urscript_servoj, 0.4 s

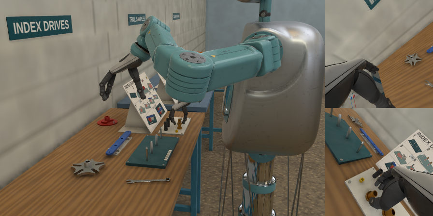R joints 11 61 -31 78 81 -32 -26, 428 -462 49, 0 0 -100, 95 30 0, 33, tips 15 23 124, 24 70 125, 6 71 125. L joints 81 65 -63 128 62 -94 67, 430 279 387, 0 0 -100, -99 -17 0, 96, tips 15 12 123, 21 -106 124, 4 -106 125. Torso joints 494. Base. Camera 48 1169 632, 27 -92 -29, -96 -27 -2
servoj([0.1968, 1.0683, -0.5370, 1.3564, 1.4088, -0.5578, -0.4470]) # right
rq_move(168) # right
set_thumb([0.015, 0.023, 0.124]) # right
set_index([0.024, 0.070, 0.125]) # right
set_middle([0.006, 0.071, 0.125]) # right
servoj([1.4145, 1.1278, -1.1025, 2.2393, 1.0850, -1.6350, 1.1720]) # left
rq_move(0) # left
set_thumb([0.015, 0.012, 0.123]) # left
set_index([0.021, -0.106, 0.124]) # left
set_middle([0.004, -0.106, 0.125]) # left
set_torso([0.494])
set_base([0.000, 0.000, 0.0000])

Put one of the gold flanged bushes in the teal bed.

servoj([0.2024, 1.0315, -0.5431, 1.3076, 1.4155, -0.5438, -0.4894]) # right
rq_move(196) # right
set_thumb([0.015, 0.028, 0.124]) # right
set_index([0.024, 0.064, 0.125]) # right
set_middle([0.006, 0.064, 0.125]) # right
